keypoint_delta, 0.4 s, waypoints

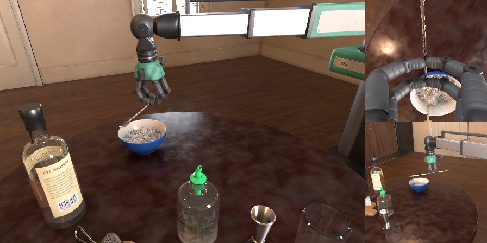R -106 332 760, 4 100 7, 89 0 -46, 0, tips 18 -8 130, 18 7 130, -18 7 130, -18 -7 130. Camera 444, -1 47 88, 100 2 0

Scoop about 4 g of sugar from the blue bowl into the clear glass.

R486492495517486558519486563t500502499i500496498m500496498r500504498
